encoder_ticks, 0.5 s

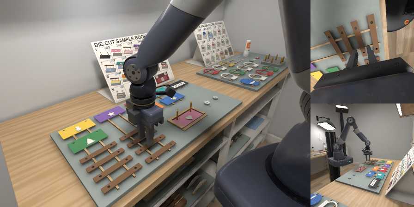R joints -44 38 101 0 41 113, 350 277 61, 0 0 -100, -93 -36 0, 29. Torso joints 499. Base. Camera -64 402 428, 81 -31 -50, -37 -93 -2
1551,2482,3196,2045,2512,3334,29,499,0,0,2048

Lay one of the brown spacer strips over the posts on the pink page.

1540,2516,3192,2045,2483,3345,29,499,0,0,2048
